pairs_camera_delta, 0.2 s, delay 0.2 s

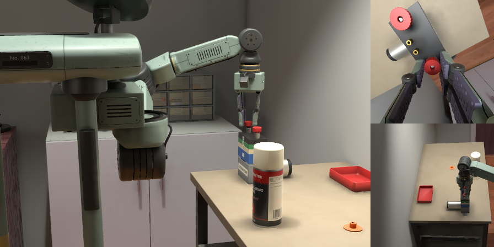R 196 -11 1589, 1 98 20, -94 -6 32, 24. Base. Camera 486, -1 -98 -20

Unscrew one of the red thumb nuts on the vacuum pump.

position x=+0 y=-2 z=+0 rotation rx=-0.4 ry=-51.6 rz=-10.5 grip=-24
